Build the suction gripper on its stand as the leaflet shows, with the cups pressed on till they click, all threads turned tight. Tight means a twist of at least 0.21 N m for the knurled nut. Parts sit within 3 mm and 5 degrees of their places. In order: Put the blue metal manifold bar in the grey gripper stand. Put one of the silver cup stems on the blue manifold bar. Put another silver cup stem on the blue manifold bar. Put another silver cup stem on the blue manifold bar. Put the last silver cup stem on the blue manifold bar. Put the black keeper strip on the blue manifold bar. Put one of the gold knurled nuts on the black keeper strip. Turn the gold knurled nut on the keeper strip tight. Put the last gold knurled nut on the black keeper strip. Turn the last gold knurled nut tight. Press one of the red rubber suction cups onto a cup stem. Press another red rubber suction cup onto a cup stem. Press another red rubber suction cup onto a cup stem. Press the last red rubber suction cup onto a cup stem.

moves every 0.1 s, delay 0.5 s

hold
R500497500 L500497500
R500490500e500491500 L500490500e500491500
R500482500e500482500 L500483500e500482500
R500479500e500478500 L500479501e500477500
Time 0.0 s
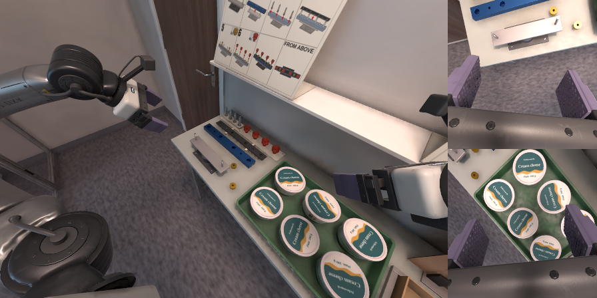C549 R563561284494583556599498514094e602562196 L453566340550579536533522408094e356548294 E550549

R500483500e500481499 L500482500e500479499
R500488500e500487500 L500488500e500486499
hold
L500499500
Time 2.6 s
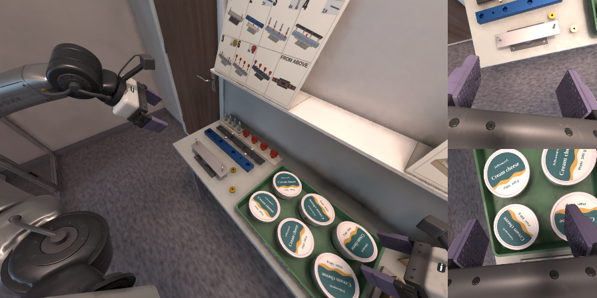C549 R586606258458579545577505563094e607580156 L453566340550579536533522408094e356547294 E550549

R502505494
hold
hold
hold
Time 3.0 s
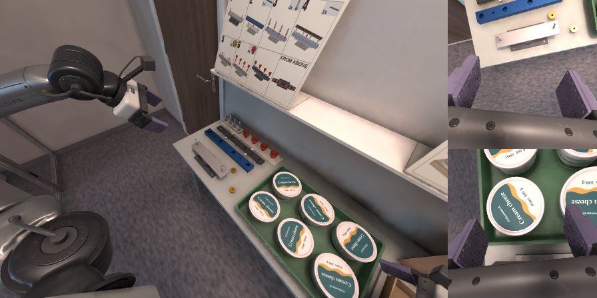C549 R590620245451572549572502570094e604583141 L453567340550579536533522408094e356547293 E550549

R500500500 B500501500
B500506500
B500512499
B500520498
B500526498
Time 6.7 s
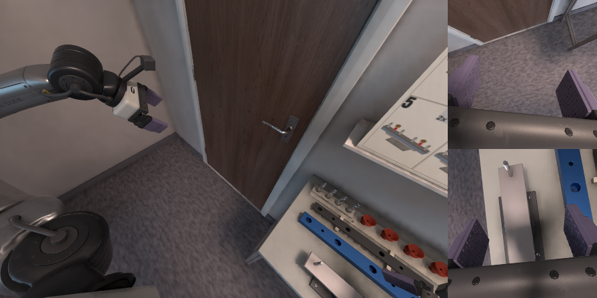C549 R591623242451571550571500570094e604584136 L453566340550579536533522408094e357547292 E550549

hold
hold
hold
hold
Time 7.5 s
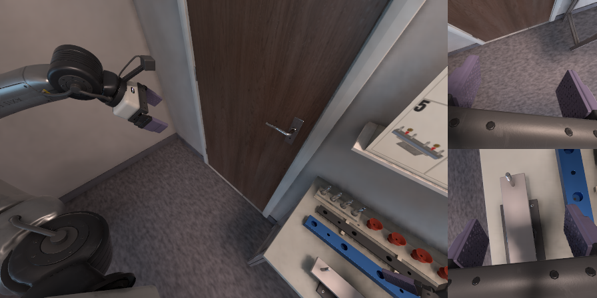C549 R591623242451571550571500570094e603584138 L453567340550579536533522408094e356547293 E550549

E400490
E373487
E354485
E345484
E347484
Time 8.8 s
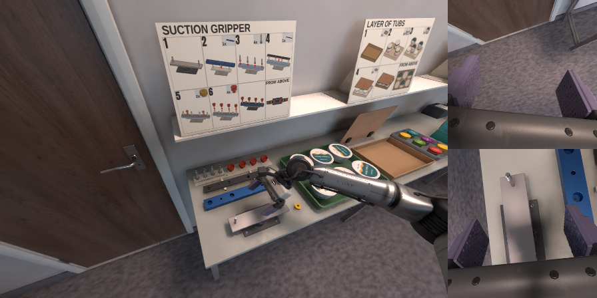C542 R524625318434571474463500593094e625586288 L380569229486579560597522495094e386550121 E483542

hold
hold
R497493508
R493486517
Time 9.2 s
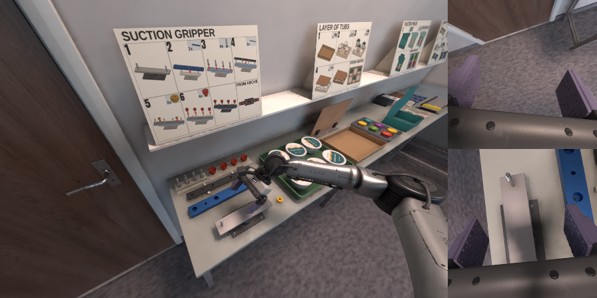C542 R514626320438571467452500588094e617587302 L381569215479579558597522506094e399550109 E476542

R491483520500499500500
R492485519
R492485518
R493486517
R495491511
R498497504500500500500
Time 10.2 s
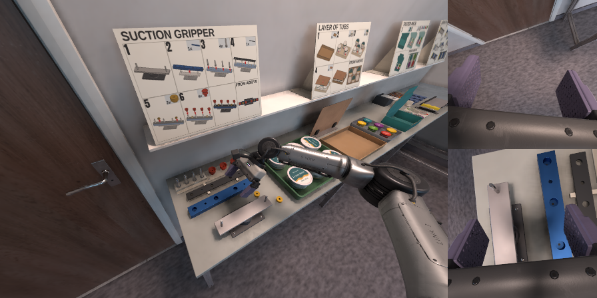C542 R509616331438571466451500587094e609584307 L381569215479579558597522506094e399550109 E476542

R494518506
R490527510
R488532512
R489529511
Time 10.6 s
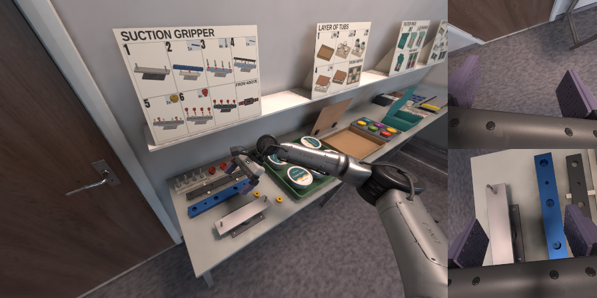C542 R509616332438571466451500587094e608584308 L381569215479579558597522506094e399550109 E476542

R491523509
R491525510e484509505
R488531511500499500500e480512505
R489529510e481513504
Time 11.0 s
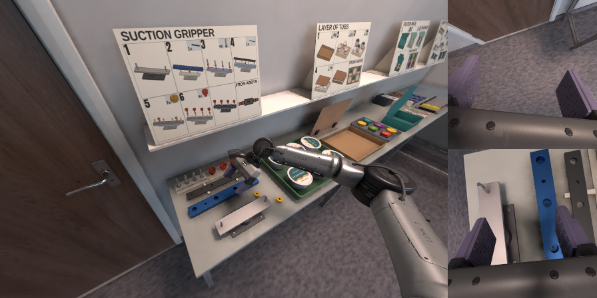C542 R507622335438571466451500587070e605587309 L381569215479579558597522506094e399550109 E476542

R492521508
R496511505
R499504502
hold
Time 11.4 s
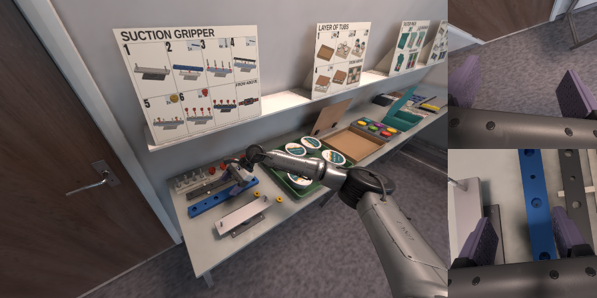C542 R502634339438571465451500587068e599593311 L381569215479579558597522506094e399550109 E476542

hold
R500511499500501500500
R500522500
R500528499
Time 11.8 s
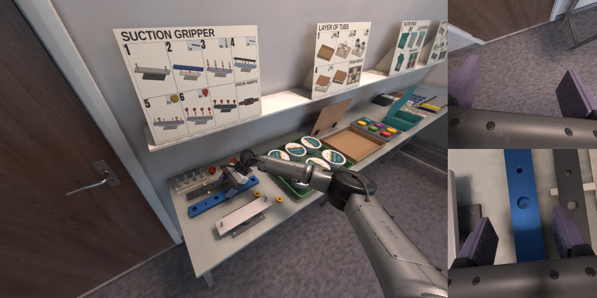C542 R499643343439571465450500587068e592597312 L381569215479579558597522506094e399550109 E476542

R499525499500500500460
R500518500500501500460
R500508500500500500460
R501502501500500500460
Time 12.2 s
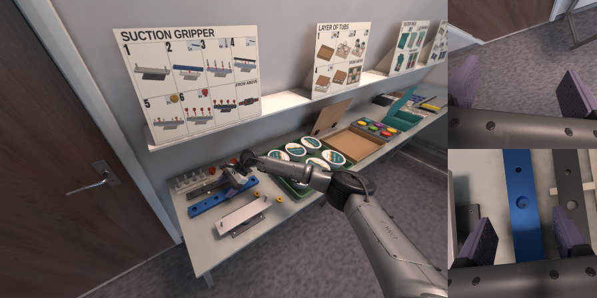C542 R499645343438571465451500587068e592598312 L381569215479579558597522506094e399550108 E476542

R500500501500500500460
R500500500500500500460
R500500500500500500490
R500500500500500500490
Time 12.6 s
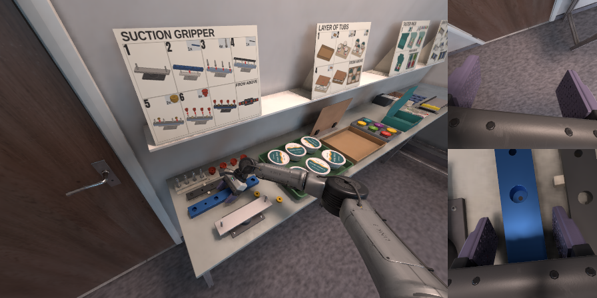C542 R498655342438571465451500587066e591603311 L381569215479579558597522506094e399550109 E476542

R500500500500500500490
hold
hold
R500489500
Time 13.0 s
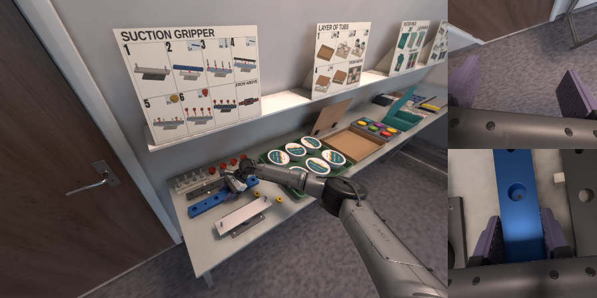C542 R499656343438571465451500587044e590603311 L381569215479579558597522506094e399550108 E476542

R501477498
R504466494
R510464488
R517467479
R520474473500500500500e532484491
R518480475e528485491
R515483480
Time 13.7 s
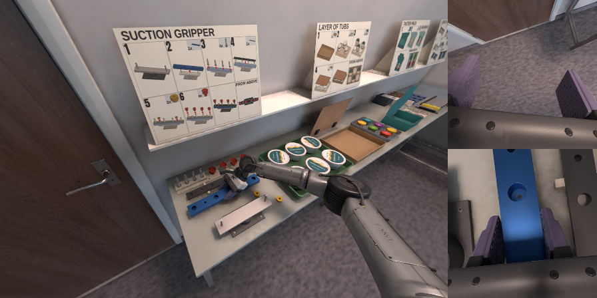C542 R499650341438571465452501587044e592601311 L381569215479579558597522506094e399550109 E476542

R515482480500500500500
R517480476
R519480474
R518483476499500500500
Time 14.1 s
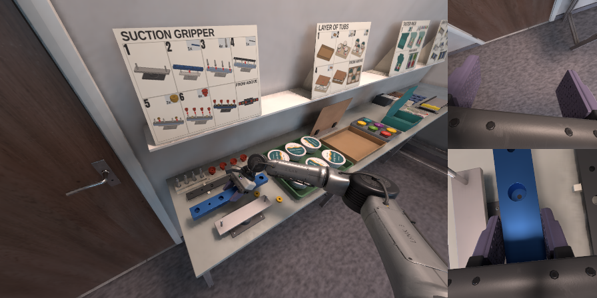C542 R505639332438571466452500588044e603595309 L381569215479579558598521506094e399550109 E476542

R512493483
R506502491
R502505497
hold
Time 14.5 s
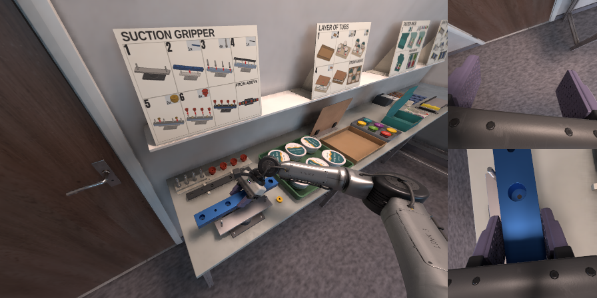C542 R512632322438571466452500588044e613590304 L381569215479579558597522506094e399550109 E476542

hold
hold
hold
hold
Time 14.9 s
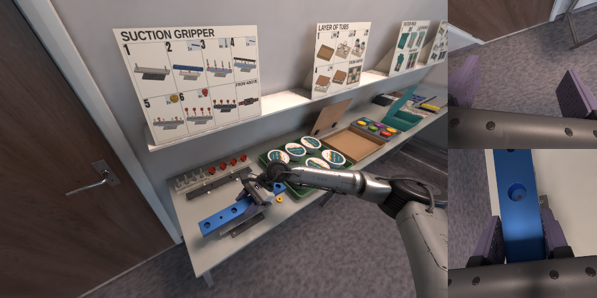C542 R516630316438571466452501588044e620588300 L381569215479579558597522506094e399550109 E476542

hold
R501497502
hold
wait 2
R500499501
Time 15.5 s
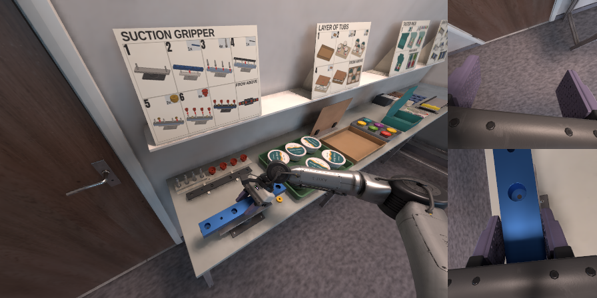C542 R517631316438571466452501588044e620589300 L381569215479579558597522506094e399550109 E476542

hold
R500500502500501500500
R501502502
R501503501
R501503501
R500503501
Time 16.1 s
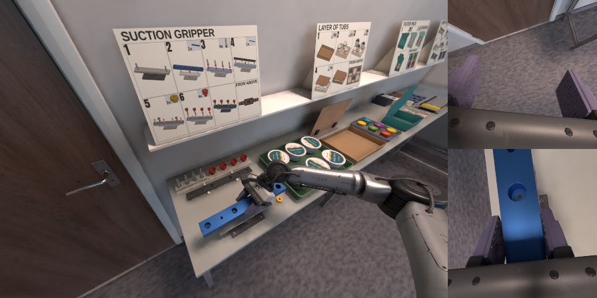C542 R517631316438571466452501588044e620588300 L381569215479579558597522506094e399550109 E476542

R500504501
R499504501500500499500
R499504501500500498500
R499503501
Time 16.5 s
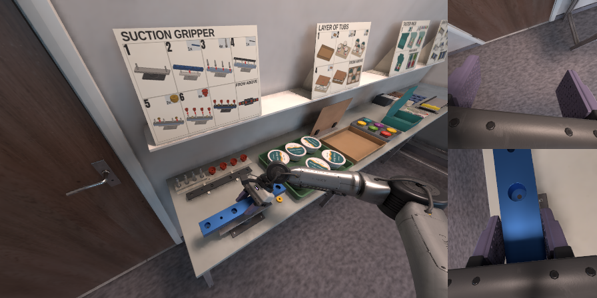C542 R517632316438571466453501588044e620589300 L381569215479579558597522506094e399550109 E476542

R499504501
R499504501
R499504501
R499503501
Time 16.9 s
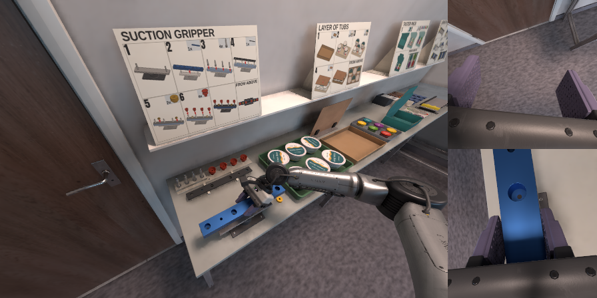C542 R516634316438571466453501588044e619590300 L381569215479579558597522506094e399550109 E476542

R499504501
R500504501
R500504501500500501500
R500503500
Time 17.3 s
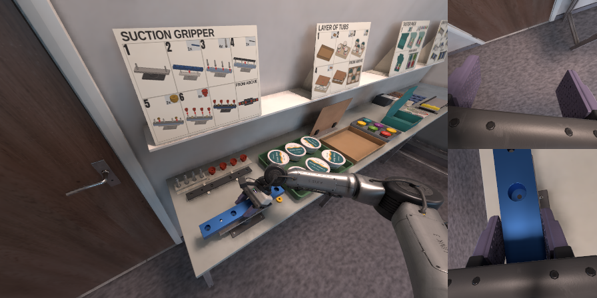C542 R516637317439572466453502588044e618591300 L381569215479579558597522506094e399550109 E476542

R500503500501500502500
R500503501
R501504501
R501503500e500500500
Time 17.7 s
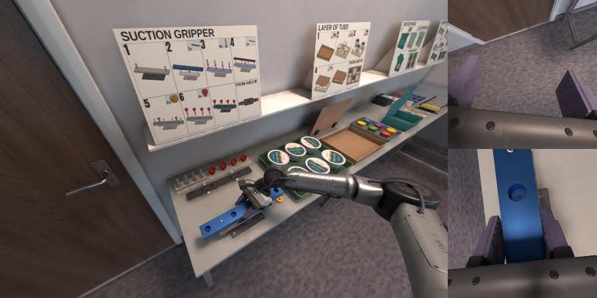C542 R516639317439572466453502588044e618592300 L381569215479579558597522506094e399550109 E476542

R501503500e500500500
R500503501e499499501
R500504501e499499501
R500504501
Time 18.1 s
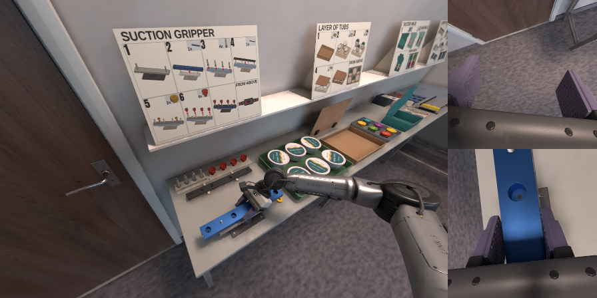C542 R516641316438571466453500588044e619593300 L381569215479579558597522506094e399550109 E476542

R500498501500500500500
hold
hold
hold
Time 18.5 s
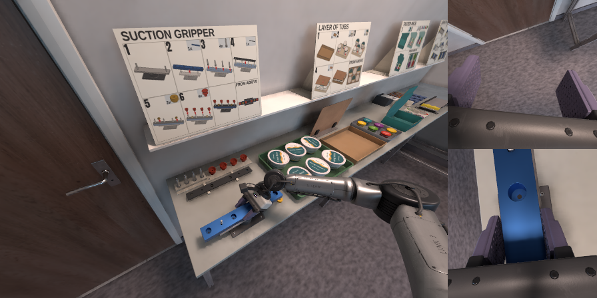C542 R517643316438570466453500588044e618593300 L381569215479579558597522506094e399550109 E476542

hold
hold
hold
hold
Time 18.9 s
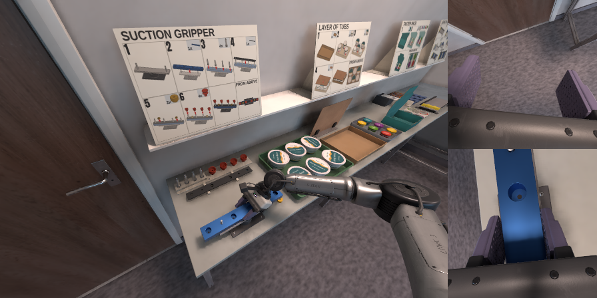C542 R517643316438571466453500588044e618592300 L381569215479579558597522506094e399550109 E476542

hold
hold
R500500500500500500522
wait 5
R500500500
R500490500
R500478501500501500461
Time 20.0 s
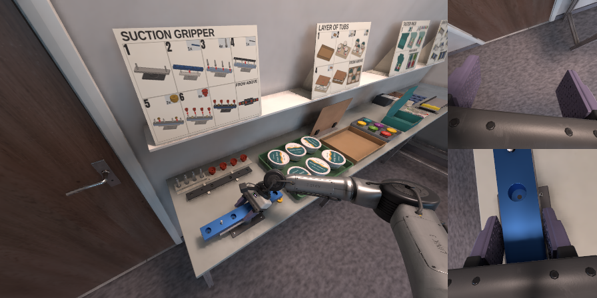C542 R516643316438570466453500588053e618593300 L381569215479579558597522506094e399550109 E476542

R494471504500505500500
R484471507500509500500
R468481514500517501500
R455495521500525501500
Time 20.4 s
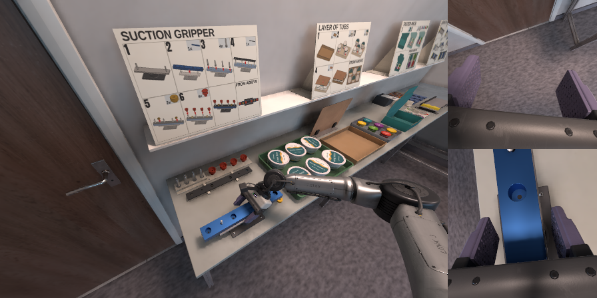C542 R516643316438571466453500588066e618593300 L381569215479579558597522506094e399550109 E476542

R448505525500529501500
R447507526500530501500
R453506523500528502500e462500518
R460504520501524502500e466502514
